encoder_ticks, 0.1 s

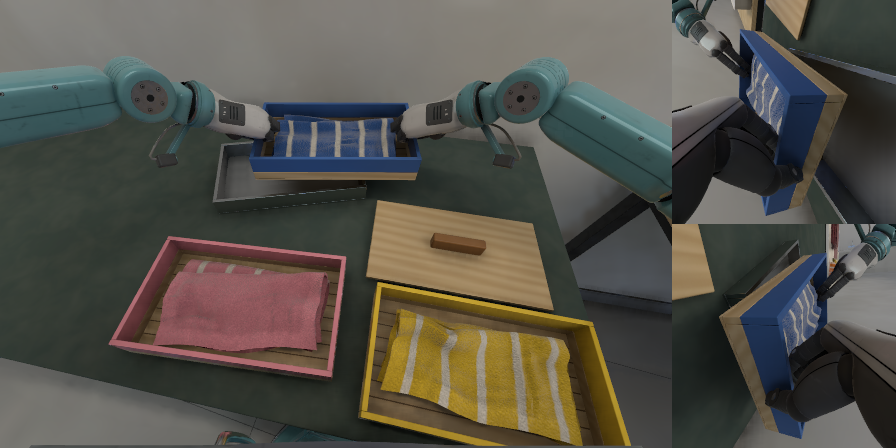R joints 79 43 -66 92 79 -45 -61, 653 -147 107, 64 0 -77, 0 100 1, 1, tips 15 38 124, 21 54 125, 6 54 125. L joints 105 45 -104 92 97 -26 -61, 652 150 106, 64 0 -77, 1 100 0, 1, tips 15 -38 124, 18 -54 125, 4 -54 126. Torso joints 205. Base. Head 0 55. Camera 185 1 467, 57 0 -82, 0 -100 0
2944,2538,1301,3100,2942,1530,1352,1,15,38,124,21,54,125,6,54,125,3243,2559,867,3096,3148,1754,1353,1,15,-38,124,18,-54,125,4,-54,126,205,0,0,2048,2049,2673

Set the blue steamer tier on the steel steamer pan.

2945,2538,1301,3101,2941,1530,1353,0,17,60,114,20,42,120,4,43,118,3244,2561,866,3098,3146,1755,1357,0,19,-63,113,20,-39,118,5,-43,120,206,0,1,2053,2048,2673
